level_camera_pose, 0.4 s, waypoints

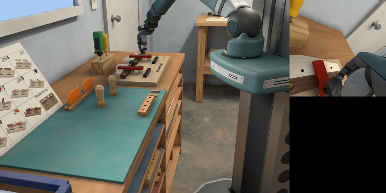R -25 391 1626, -1 100 0, -46 -1 89, 24, tips 17 20 124, 14 74 126, 6 44 70. Base. Camera 1284, -1 39 92, 100 3 0
R494598656499600500454499589024t500500500i500500500m500500500 B500500500

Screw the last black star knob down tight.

R494598656499600500454499589011t477510500i521491500m500500499
